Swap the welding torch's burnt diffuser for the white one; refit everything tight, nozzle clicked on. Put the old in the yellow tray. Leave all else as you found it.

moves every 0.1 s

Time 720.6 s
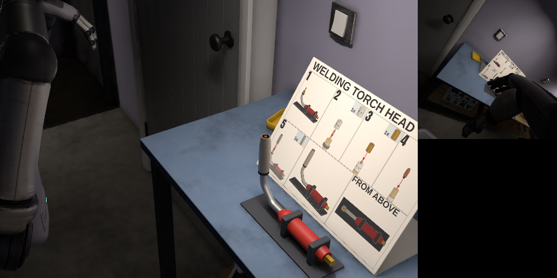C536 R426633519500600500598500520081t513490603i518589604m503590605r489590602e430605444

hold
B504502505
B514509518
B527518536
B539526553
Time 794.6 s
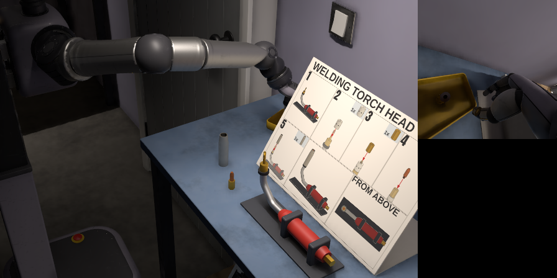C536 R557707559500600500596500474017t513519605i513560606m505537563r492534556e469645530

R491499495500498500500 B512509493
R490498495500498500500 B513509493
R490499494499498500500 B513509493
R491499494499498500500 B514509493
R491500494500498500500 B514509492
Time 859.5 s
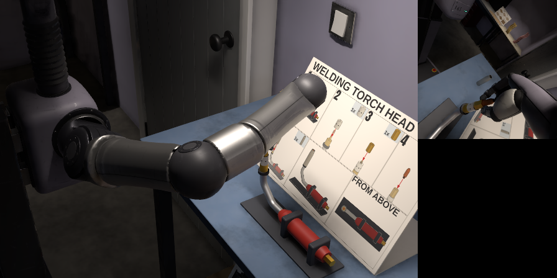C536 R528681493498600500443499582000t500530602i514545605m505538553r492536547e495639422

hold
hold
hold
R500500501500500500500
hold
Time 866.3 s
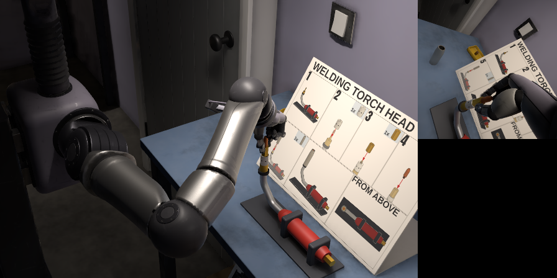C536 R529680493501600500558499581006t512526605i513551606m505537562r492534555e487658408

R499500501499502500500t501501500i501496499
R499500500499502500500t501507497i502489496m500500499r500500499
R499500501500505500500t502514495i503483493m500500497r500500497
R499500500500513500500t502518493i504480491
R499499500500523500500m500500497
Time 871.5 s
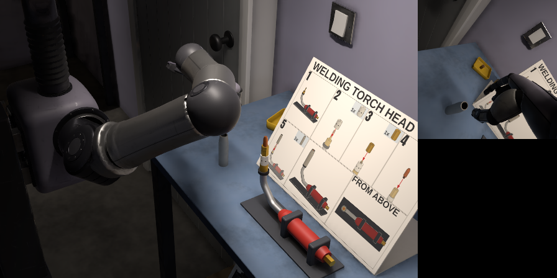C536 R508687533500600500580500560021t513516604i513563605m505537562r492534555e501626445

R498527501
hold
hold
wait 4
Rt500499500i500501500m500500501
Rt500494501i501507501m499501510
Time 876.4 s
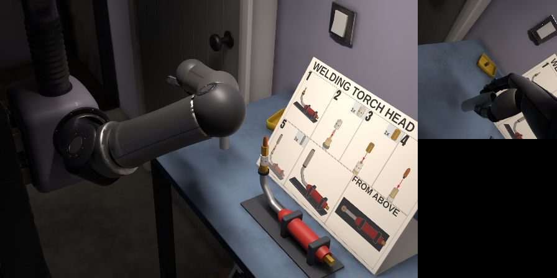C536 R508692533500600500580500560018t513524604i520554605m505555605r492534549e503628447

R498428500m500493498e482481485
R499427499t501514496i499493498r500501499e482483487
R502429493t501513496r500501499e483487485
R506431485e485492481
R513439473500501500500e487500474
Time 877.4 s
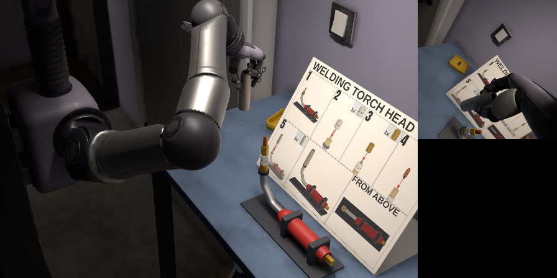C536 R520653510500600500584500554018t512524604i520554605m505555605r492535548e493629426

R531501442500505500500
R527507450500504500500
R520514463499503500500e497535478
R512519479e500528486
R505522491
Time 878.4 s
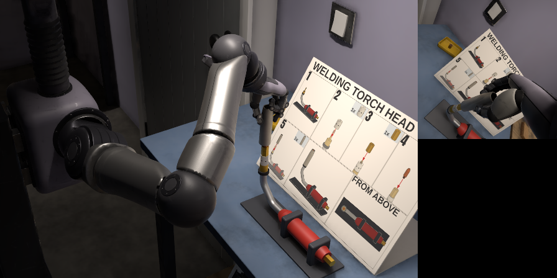C536 R529663493500600500586500550018t512524604i520554605m505555605r492535548e491647414

hold
hold
R499499501500500499500
R499500501500500498500
R499501501500500497500
R499503501
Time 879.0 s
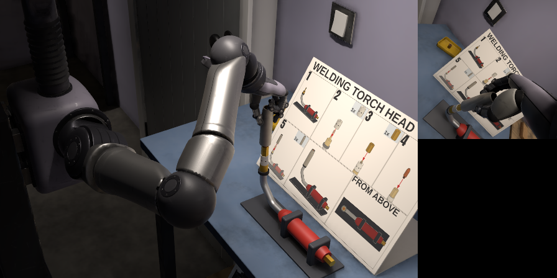C536 R529663493502600500586499550018t512524604i520554605m505555605r492535548e491647413

R499504501
R499506501
R499507501
R499507501
R499507501
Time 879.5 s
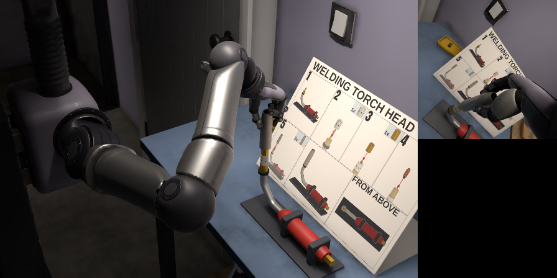C536 R529666493503600500586498550018t512524604i520554605m505555605r492535548e490648413

R499507501
R499507500
R499507500
R499507501
R499505501t502513497m500492497r500501499
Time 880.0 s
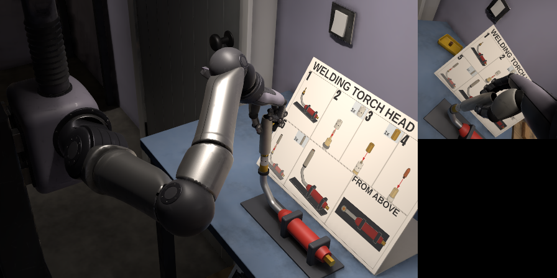C536 R529669493503600500586498550018t512524604i520554605m505555605r492535548e490650412

hold
hold
hold
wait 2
R499501500
R499503500
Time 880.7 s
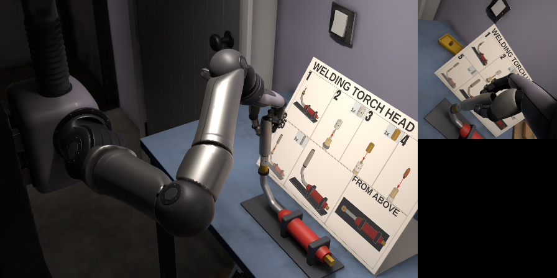C536 R529670493503600500586498550018t513524605i520554605m506554605r492536547e490650412

R499505500
R500506501
R500506501
R499506501
R499507501
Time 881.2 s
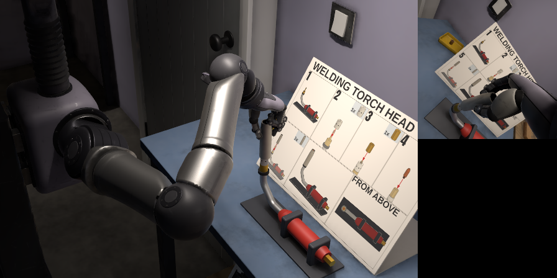C536 R529672493503600500586498550018t513524605i520554605m506554605r492536547e490652411

R499507501
R499507501
R499507501
R499507501
R499507501
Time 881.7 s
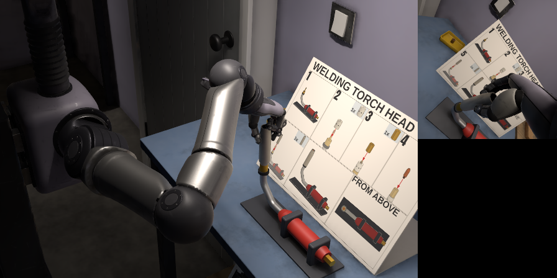C536 R529675493503600499586498550018t513524605i520554605m506554605r492536547e490653411

R500506501
R500506501
R500506501
hold
hold
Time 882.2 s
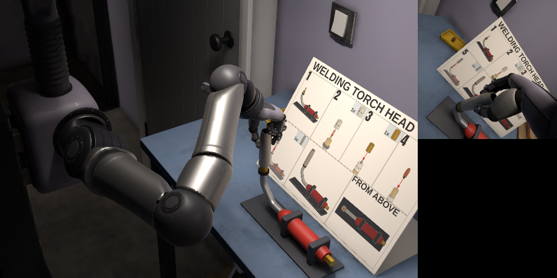C536 R529677493503600500586498550018t513524605i520554605m506554605r492536547e490654411

hold
R499500501
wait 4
R500500500
hold
hold
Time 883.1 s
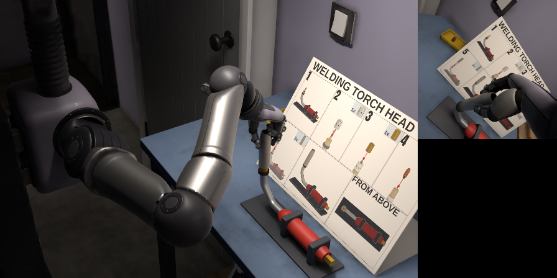C536 R529678493503600500586498550018t513524605i520554605m506554605r492536547e489654410

hold
hold
R500502502t502522492i499490497m499489495r500500501
R500503502t504531486i498485495m499485493
R500505502t504532485
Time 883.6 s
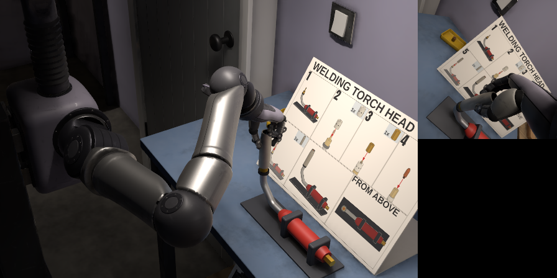C536 R529678493503600500586498550017t513525604i520554605m505554605r492536547e489654410

R500506502i497484494m499484492
R499507502m499483492r500500499
R499508502i497483494
R500507501
R500507501
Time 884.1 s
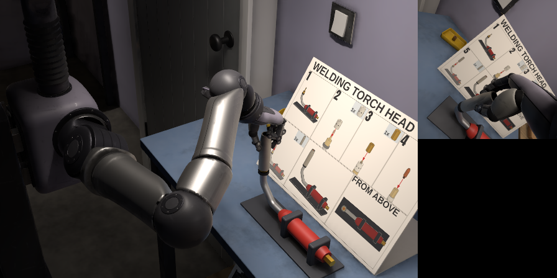C536 R529680493503600500586498550016t513525604i520554605m506554605r492536547e489655410

R500508501
R500509501
R500510501
R500511501
R500511501
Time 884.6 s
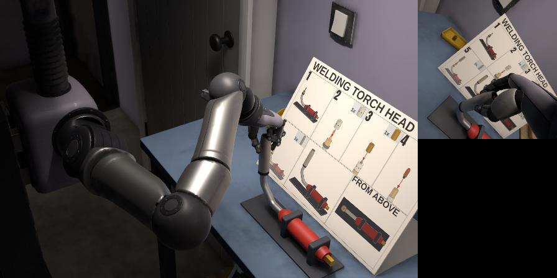C536 R529682493503600500586497550016t513525604i520554605m506554605r492536547e489656410

R500508501
R500504501
R500501501
R500500501
hold
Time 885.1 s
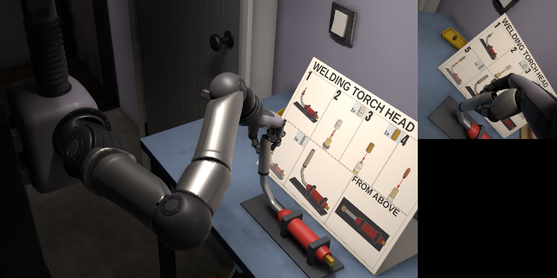C536 R529682493503600500586498550016t513525604i520553605m506554605r492536547e489656410

hold
hold
R500499501
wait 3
R500501501t503528488i498486495m498486494
R500501501500501499500t501512497i499494499m499494498
Rt500499500i500501500m501500500
R500501501500502500500t500498500i500502500m501502500
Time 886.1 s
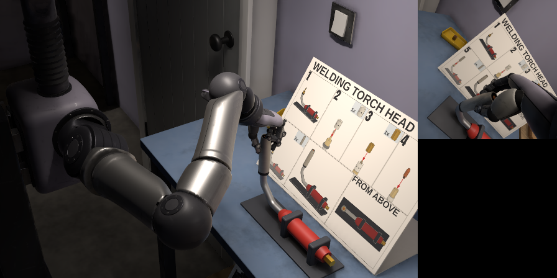C536 R529681493503600500587497550017t513524604i520554606m505554605r492536547e489655410

Rt500497500i500503500m501503500
R499499501500502500500t500497500i500504500m500504500
R499490501t500490500i500510500m500511500r500499503
R499478501t500483500i500517500m500518500r500499504
R499463501t500484500i500516500r500500505
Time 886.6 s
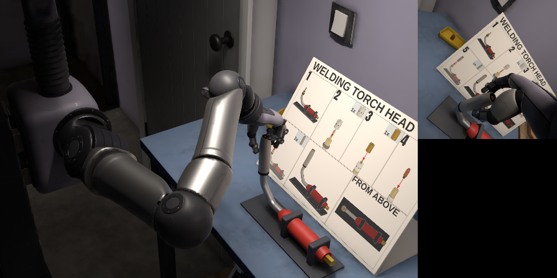C536 R529680493503600500588497548039t513514605i520565606m506566605r492535549e490654411

R497451500m499510500r500499505
R490445496r500499504
R481444491r500499503
R472449485i500501500r500499502
R467456482
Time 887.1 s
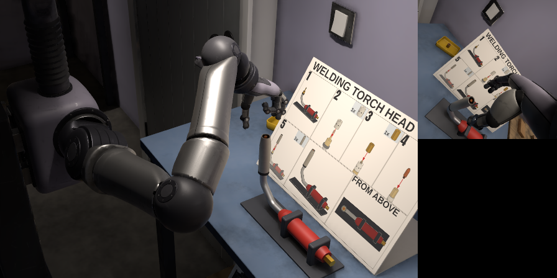C536 R526662491503600500588497548060t513503605i520575606m505575605r492534554e489648412

R469466483e495500496
R475476486
R485486492
hold
hold
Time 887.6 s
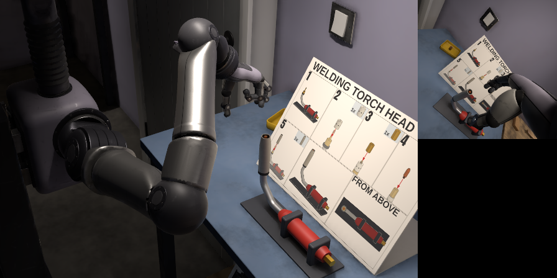C536 R516651486504600500588497548060t513503605i520575606m505575605r492534555e488648411

hold
R499499501
hold
hold
hold
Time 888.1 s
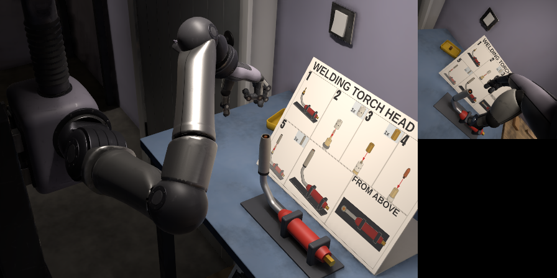C536 R516651485503600500588497548060t513503605i520575606m505575605r492534555e488648411

hold
hold
hold
hold
hold
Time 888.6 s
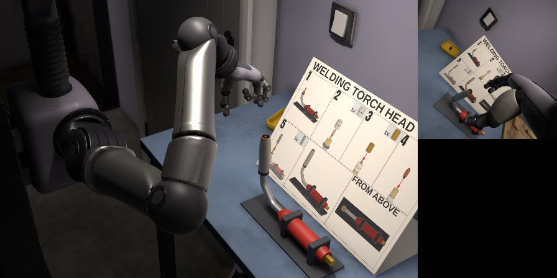C536 R516651485503600500588497548060t513503605i520575606m505575605r492534555e488647411

done
